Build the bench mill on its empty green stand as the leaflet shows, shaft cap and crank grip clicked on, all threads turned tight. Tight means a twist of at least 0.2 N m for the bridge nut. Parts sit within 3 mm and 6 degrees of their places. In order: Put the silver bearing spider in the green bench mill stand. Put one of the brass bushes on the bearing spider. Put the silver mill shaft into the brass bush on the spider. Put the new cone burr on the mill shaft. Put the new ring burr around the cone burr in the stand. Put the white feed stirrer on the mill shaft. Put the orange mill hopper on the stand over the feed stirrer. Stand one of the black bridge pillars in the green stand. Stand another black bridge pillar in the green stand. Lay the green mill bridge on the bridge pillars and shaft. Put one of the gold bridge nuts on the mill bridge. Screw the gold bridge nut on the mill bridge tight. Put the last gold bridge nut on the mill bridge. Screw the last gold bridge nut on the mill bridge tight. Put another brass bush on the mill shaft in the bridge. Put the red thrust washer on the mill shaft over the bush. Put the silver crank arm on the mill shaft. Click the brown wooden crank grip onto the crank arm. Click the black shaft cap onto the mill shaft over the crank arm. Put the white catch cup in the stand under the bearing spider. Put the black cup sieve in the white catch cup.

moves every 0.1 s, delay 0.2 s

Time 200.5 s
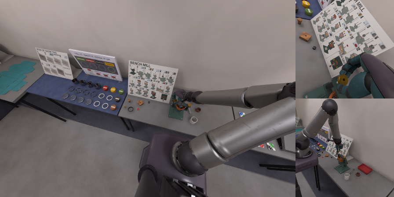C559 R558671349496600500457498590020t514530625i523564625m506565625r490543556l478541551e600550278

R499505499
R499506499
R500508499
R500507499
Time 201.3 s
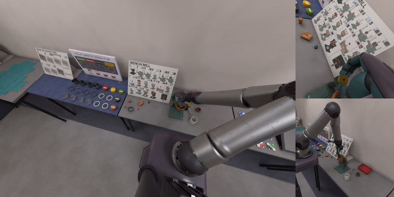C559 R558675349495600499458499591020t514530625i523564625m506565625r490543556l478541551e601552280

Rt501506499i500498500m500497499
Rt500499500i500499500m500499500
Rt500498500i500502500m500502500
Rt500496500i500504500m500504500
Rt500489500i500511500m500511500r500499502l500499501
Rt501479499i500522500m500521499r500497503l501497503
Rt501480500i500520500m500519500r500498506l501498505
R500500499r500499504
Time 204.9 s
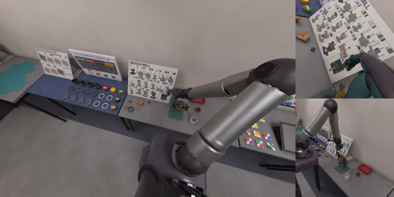C559 R551676357500600499457501591079t518496624i524589625m507590626r490540566l479539560e585548294

R510499510t496508500
R514499506t494506500
R516500500t492502500
R516500495t491499500
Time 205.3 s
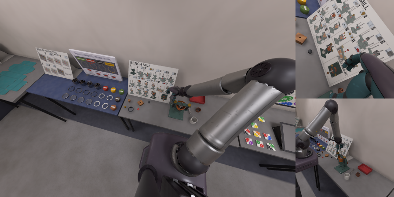C559 R551676361500600499458501591068t524506624i524589625m507590626r490540566l479539560e586550295

R513500489t489495500
R509501484t490490500
R503501482t493486499
R498501482t498484499
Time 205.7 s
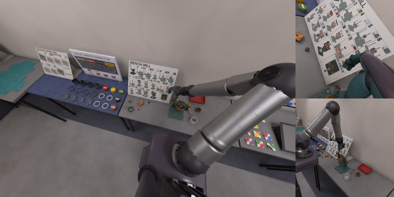C559 R555675361500600500458500591058t517516624i524589625m507590626r490540566l479539560e591551292

R492501485t503485499
R487500490t507489500
R485500496t510494501
R485500502t511499501
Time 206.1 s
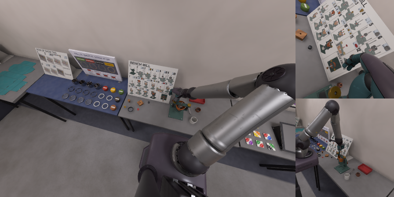C559 R555676357500600500457500591072t505502623i524589625m507590626r490540566l479539560e590550290

R488499508t511504501
R492499512t507507501
R498499514t503509501
R504499513t498509501
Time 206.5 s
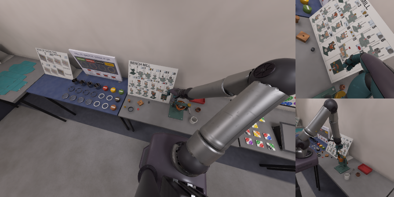C559 R551676357500600499457501590080t517494623i524589625m507590626r490540566l479539560e585548294

R510499511t496509501
R514499507t494508500
R517500501t492505500
R517500495t490500500
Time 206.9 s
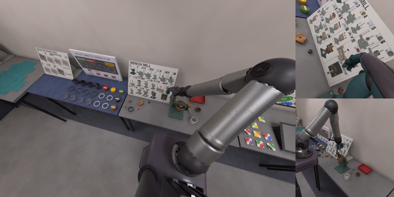C559 R551676361500600499458501591071t526503624i524589625m507590626r490540566l479539560e586550295

R514500489t488496500
R509501484t488491499
R503501482t491487499
R497501482t496484499
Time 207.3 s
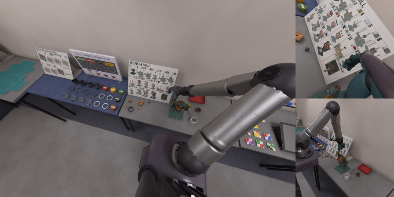C559 R555675361500600500458500591058t518516624i524589625m507590626r490540566l479539560e591551292

R492501485t502485500
R487500490t505489500
R485500496t509495501
R485500502t511499501
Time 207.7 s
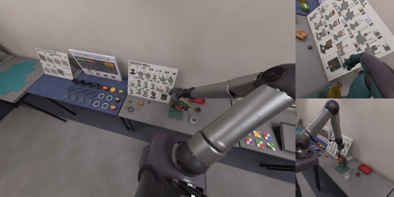C559 R555676357500600500457500590072t504503623i524589625m507590626r490540566l479539560e590550290

R488499508t512503501
R492499513t509507501
R498499515t504509501
R504499513t499510501
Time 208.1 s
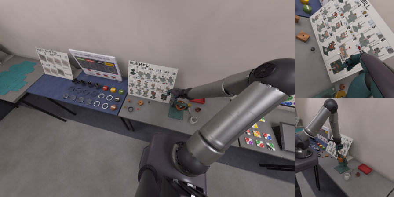C559 R551676357500600499458501591080t515494623i524589625m507590626r490540566l479539560e585548294

R510499510t496510501
R514499506t494509500
R517500502t489508500
R517500496t486503500
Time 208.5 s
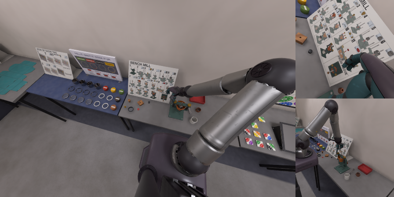C559 R551676361500600499458501591073t527501624i524589625m507590626r490540566l479539560e586550295

R514501490t488497500
R509501485t489492500
R503501482t492488500
R497501482t496485500
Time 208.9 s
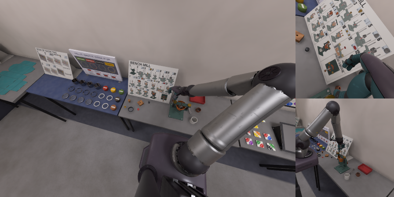C559 R555675361500600500458500591058t517516624i524589625m507590626r490540566l479539560e591551292

R494501485t502486500
Rt505489500
Rt509493500
Rt511497501
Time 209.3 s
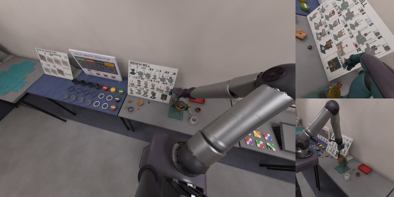C559 R556676357500600500457500591070t504505623i524589625m507590626r490540566l479539560e590550290

Rt510502501
Rt507504501
R499499499t506506501
R494499498t505507501
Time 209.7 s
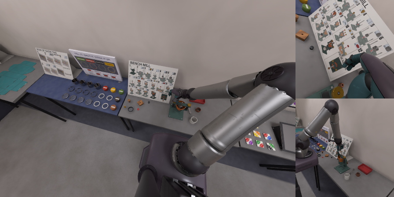C559 R555676356500600500457500590078t513496624i524589625m507590626r490540566l479539560e590549291

R489499498t504509500
R485499501t504510500
R484498506t504511500
R488498512t504511500
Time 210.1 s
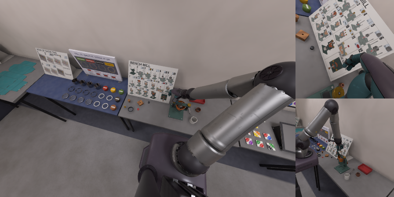C559 R553676356500600499457501590076t515498624i524589625m507590626r490540566l479539560e586548292

R494498516t501510500
R502499516t498507501
R508500513t497503501
R512500508t496498501
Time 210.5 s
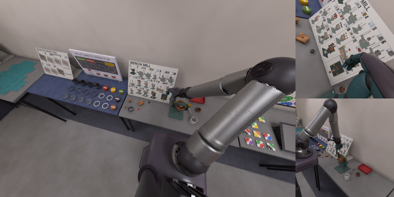C559 R550676359500600499458501591065t520509624i524589625m507590626r490540566l479539560e585549295

R515499503t497495500
R516499497t497493500
R516499491t497492499
R513500484t497490499
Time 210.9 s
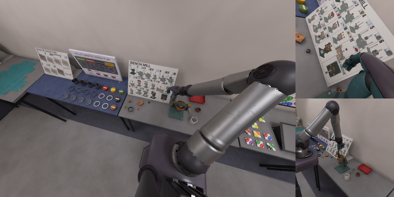C559 R554676362500600500458500591063t518511625i524589625m507590626r490540566l479539560e591551293

R510500479500500500500t496486499
R504501475t495480499
R500501472t496495501i500494500m500494500
R500502471499497500500t499496501i500488500m500488500
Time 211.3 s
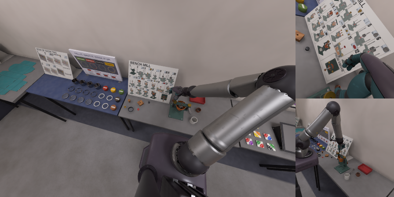C559 R557675360500600500458500591053t517521624i524589625m507590626r490540566l479539560e593551290

R502503472498494500500t503492502i500488500m500488500
R504503475498492500500m500492500
R505502477498492500500t506491504i500498500m500497499l500500499
R504501481499494500500t507498503i499493499m499493498r500500498l500500498
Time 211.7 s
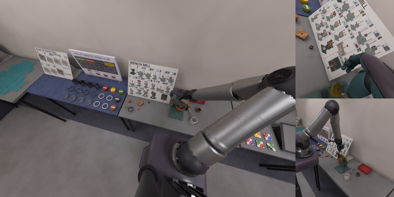C559 R557676353500600501454499589019t509543618i524577625m507578626r490540566l479539560e596551285

Rt508504500i499487497m499488496r500500497l501500497
R500499488t508506498i499484496m499485495r500500497
Rt507504499i499488497m500488496r500500497l501501497
Rt507502501i499492499m500490498r500500497
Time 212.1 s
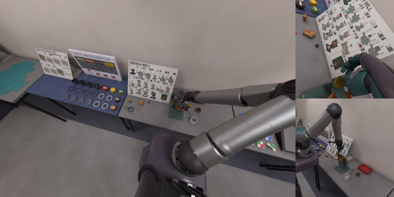C559 R558677350500600501449499586000t510558613i523566623m506567623r490540563l479539557e602554281

Rr500500497l500500498
Rt504504499i499492498m500489497r500500497l500500498
Rt504506498i499491497m499488495l500500498
Rt504506498r499501498l500501498
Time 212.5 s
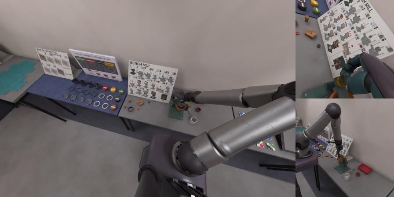C559 R558676350500600501449499586000t514559614i522562623m506566624r491540560l479539555e603554281

Rm499487495
Rt504506497i499491497r500501498l500501499
Rt504507497r500501499l500501499
R501501497r500501499
R501499498i499490497r500501499l500501499
R500495498t500483509i501506502m501497501r500499509l500498508
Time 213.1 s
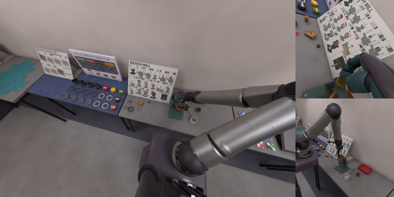C559 R558676350500600501449499586000t515560615i523561623m505564624r490541557l478541552e603554281

R500490498
R500486498t500484508m501496500
R501484497m500495500e511502482
R501486498m500495500
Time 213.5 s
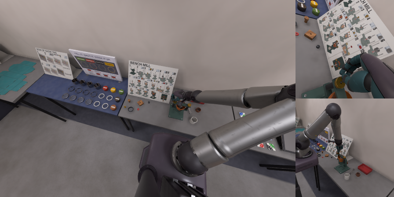C559 R558674350500600500449500586000t515552621i524566625m506562625r490540565l478539559e603554280

R500491499m500495500
Rm500495500
Rm500495500
hold
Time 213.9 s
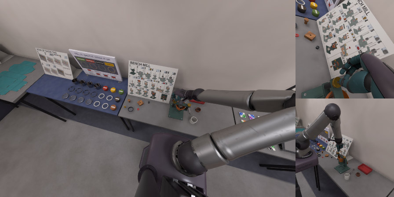C559 R558670350500600500449500586002t515544624i524567625m506555625r490540566l478539559e606555275

Rt500498500m500500499
Rt500490500i500502500m500508500
Rt500484500i500505500m500511499
Rt500481500i500505500m500517500
hold
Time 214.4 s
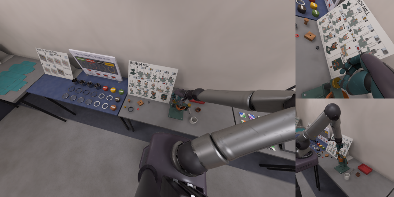C559 R558670350500600500449500586010t515538624i524568625m506558625r490540566l478539559e606555275

hold
hold
hold
hold
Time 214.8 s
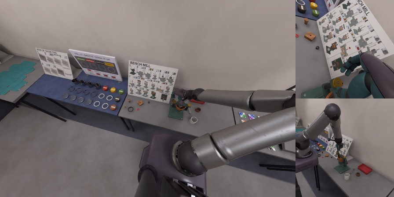C559 R558670350500600500449500586036t515521624i524572625m506572625r490540566l478539559e606555275

hold
R500506498
R501512497
R501518497
R501518498
R500513499
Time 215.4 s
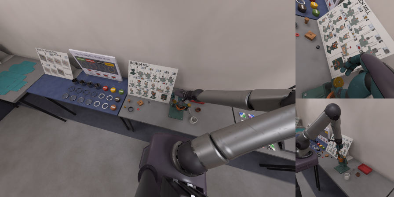C559 R558672349500600500449500586036t515521624i524572625m506572625r490540566l478539559e606555276

R500507499
hold
Rt500506500i500495500m500495500
hold
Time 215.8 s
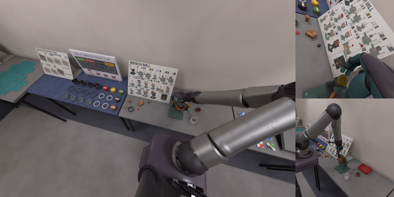C559 R558676349500600500449500586036t515521624i524572625m506572625r490540566l478539559e603555281

Ri500495500m500495500
Rt500500499i500495500m500495500
Rt500499500i500495500m500495500
Rt500499500i500495500m500495500
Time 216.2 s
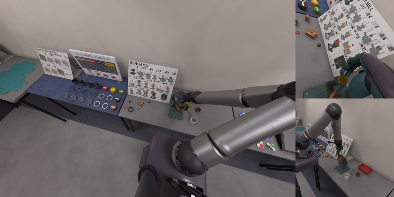C559 R558677349500600500449500586026t515526625i524567625m506567625r490540566l478539559e603555282

Ri500499500m500495500
Rt500505499i499497499m500498499l501500500
Rt502518495i498491497m500492496r500500498l501500498
Rt503529490i497486495m499487493r500500497
Rt503530488i497484494m499484492l501500497
Rt504529489i497482494m499485493r500500497
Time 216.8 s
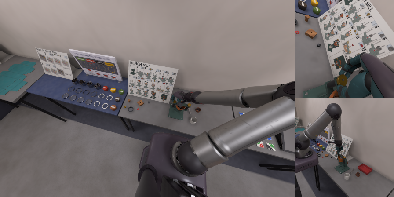C559 R558677349500600500449500586020t515528624i524563625m506563625r490540565l479539558e603555281

Rr500500497l501500497
Rr500500497
Rt505529489r500500497l500500498
Rr500501497l500500498
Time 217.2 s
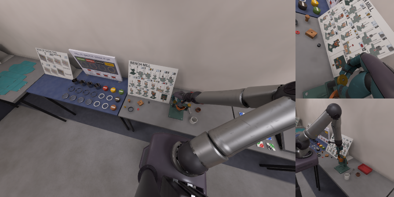C559 R558677349500600500449500586018t514529624i523562626m506561625r490540561l480539555e603555281

hold
R499500498500504500500
R499501498499512500500m500486494r499501498l500501499
R499500498500519500500
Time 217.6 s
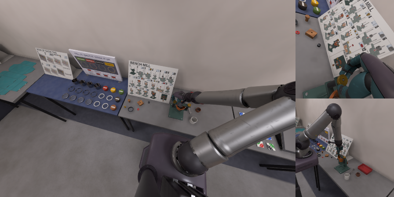C559 R558677349500600500449500586018t514529624i523562626m506561625r491541558l479539553e603555281

R499500499500524499500
R500499499500521499500r500502499l500501499
R501499499500514499500t509530488
hold
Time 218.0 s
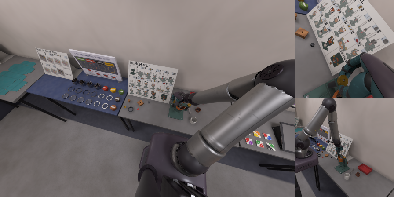C559 R558677349499600500467500594018t510529623i523561625m507562625r490542556l479540552e586546289

Rt513530489i498485494m498484493l500501500
hold
Rt514530488
hold
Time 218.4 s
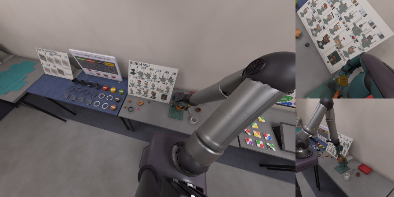C559 R558677349500600500474500597018t509529623i525560625m507562625r490543556l478542551e577543292

hold
R501499498
Rt514531488
hold
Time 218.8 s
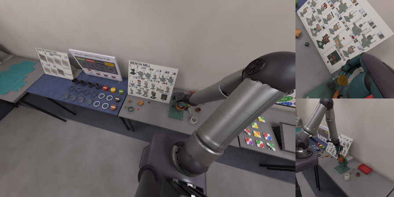C559 R558677349500600500474500597017t510529623i525560625m506562625r490543556l478542551e577543292

R501500498
Rt514531487i496484493
hold
hold
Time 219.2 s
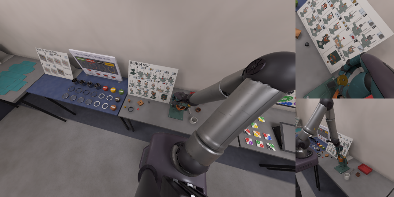C559 R558677349500600500474500597018t511529624i525561625m506562625r490543556l478542551e577543292

R501500498500507500500t515531488
R501500498500512500500
R501500498500517500500
R501499499500517499500
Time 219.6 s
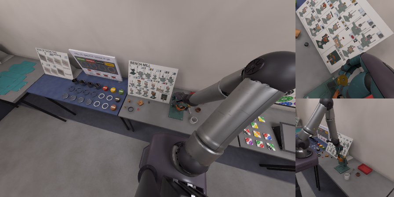C559 R558677349500600500477500597018t512529624i525561625m506562625r490543556l478542551e576543292

R503499499500513499500t504528488i496484493
hold
hold
R503499498t502528488i496485494m499483492
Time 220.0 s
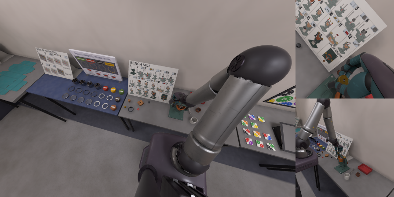C559 R558677349500600500492500600016t521530624i525559625m506563625r490543556l478542551e567541295

hold
hold
Rt501515495i499492497m500491496
Rt501500500i501500500m500499500
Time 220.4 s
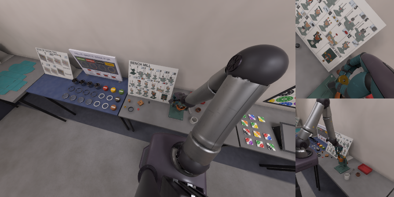C559 R558677349500600500494500600016t520530624i524560625m506563625r490543556l478542551e566541295

Rt501498500i501502500m500502500
Rt500496500i500504500m500503500
R502500499500501500500t498491500i500509500m500508499r500499502l500499501
Rt496493500i499510500m500509499r500500504l501498505
Rt496496500i498508500m500505500r500499504l500499503
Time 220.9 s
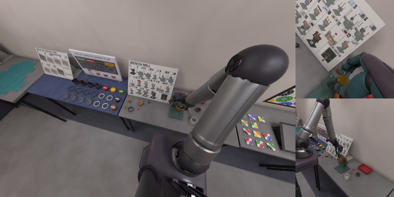C559 R559677349500600500494500600024t521527624i525565625m506567626r490543556l478542551e565541295

Rt496499500i499503500r500497504l501498503
Rm500499500r500497504l501498503
Ri500499500r500499505
hold
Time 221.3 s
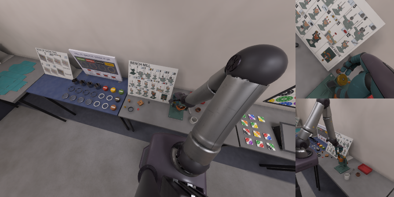C559 R559677349500600500495500600037t516521624i524573625m506573625r490541561l478539555e565541295

Rr500500502l500500501
Rr500500501l500500501
hold
R500498499l500501501
R500494499t500505500i500498500m500498500
R500488499t499500500i500501500m499500500l500501501
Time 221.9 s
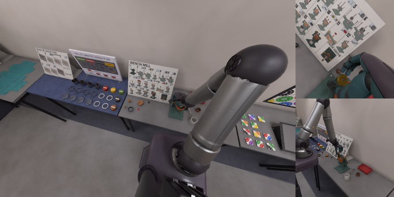C559 R559677349500600500495500600037t515521624i524572625m506573625r490540566l479538558e565541295

R500481498t500505500i500498500m500497500l501500500
R500475499t500499500i500499500m500499500
R501475498i500499500
R501477499m500501500l500500501
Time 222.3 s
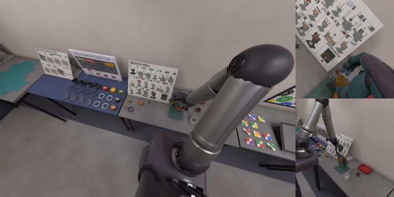C559 R558673349500600500495500600032t515524624i524571625m506571625r490540566l479539559e564538290

R501485499
hold
hold
hold
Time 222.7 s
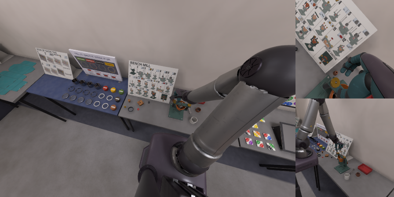C559 R559666349500600500495500600034t515522624i524571625m506571625r490540566l479539560e564535284

hold
Rt500499501i500502501m500499500
Rt500492502i499511502m499492496
Rt499480502i496520502m499476477
Rt500472499i496528499m500476462
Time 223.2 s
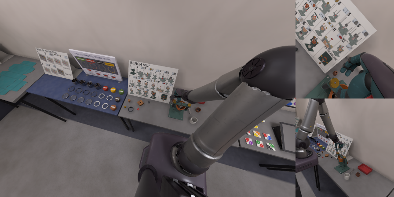C559 R559666349500600500495500600035t515521625i524573626m506571625r490540566l479539560e564535283

Rt500475497i494523497m502485462
Ri495513496m501495477
Ri496505498m500498490
Rm500499494
